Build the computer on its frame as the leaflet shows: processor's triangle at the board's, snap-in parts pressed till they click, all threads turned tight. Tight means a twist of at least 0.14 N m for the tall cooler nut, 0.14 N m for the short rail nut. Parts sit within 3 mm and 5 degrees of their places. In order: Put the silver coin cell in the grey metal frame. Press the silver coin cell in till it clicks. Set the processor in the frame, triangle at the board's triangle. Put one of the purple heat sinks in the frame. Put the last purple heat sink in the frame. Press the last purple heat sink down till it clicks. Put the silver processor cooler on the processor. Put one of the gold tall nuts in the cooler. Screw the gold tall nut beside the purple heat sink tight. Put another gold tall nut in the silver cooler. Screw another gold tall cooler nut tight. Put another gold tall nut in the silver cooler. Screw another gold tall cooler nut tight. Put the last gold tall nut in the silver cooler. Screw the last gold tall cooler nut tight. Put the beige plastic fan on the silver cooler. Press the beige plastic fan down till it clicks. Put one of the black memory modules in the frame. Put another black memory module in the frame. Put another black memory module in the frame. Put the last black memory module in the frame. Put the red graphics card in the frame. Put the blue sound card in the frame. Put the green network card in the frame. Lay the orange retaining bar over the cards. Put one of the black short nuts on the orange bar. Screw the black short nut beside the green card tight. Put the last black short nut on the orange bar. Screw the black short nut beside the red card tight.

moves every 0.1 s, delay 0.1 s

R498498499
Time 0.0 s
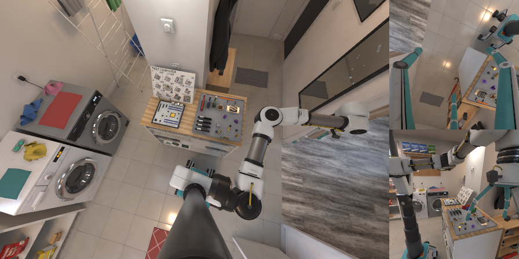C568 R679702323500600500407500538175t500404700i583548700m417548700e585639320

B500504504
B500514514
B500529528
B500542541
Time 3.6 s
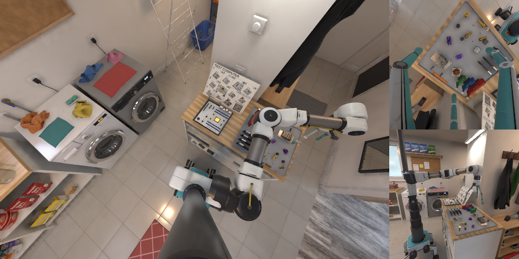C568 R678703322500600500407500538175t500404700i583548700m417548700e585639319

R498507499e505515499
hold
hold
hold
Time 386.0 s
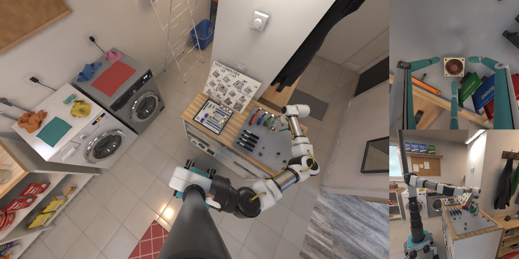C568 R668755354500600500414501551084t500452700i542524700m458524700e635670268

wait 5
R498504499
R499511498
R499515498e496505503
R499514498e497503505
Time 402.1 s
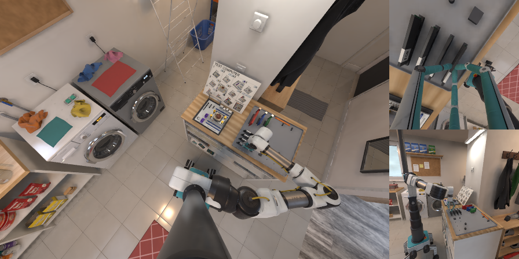C568 R602757315500600500444500417002t500489699i506504698m497504699e644667235

hold
Rm526482485
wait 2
R499488500
R499477500
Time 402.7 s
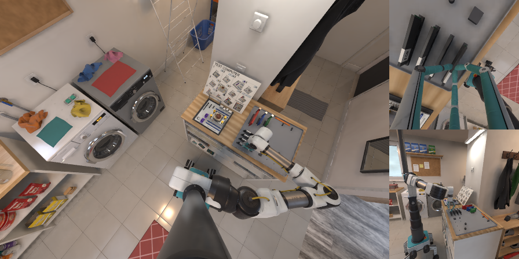C568 R602756315500600500444500417001t500490698i505504697m497504698e644667235

R499466500
R498463498m527482484
R498466499
R498473499
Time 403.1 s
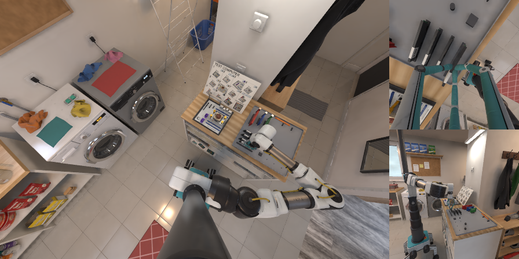C568 R603746315500600501444501417001t500490698i505504697m498504698e644664234

R498483500
R499491500
hold
hold
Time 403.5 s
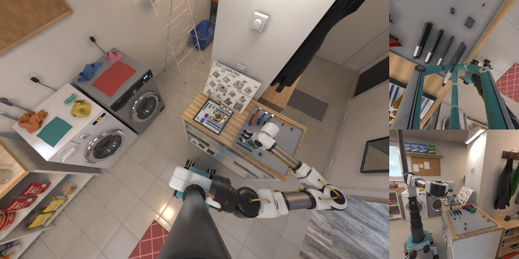C568 R602740315500600500444500417001t500490698i505504697m498504698e644662234

hold
R498486499
R497474501
R491465513
R482467526499501500500
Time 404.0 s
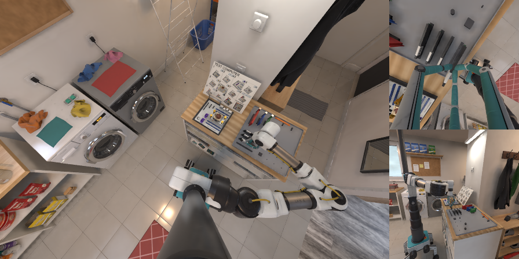C568 R602737315500600500444500417001t500490698i505504697m498504698e644661234

R473477544
R467490555499501500500e488501565
R463499561500501500500
R461503562501502499500
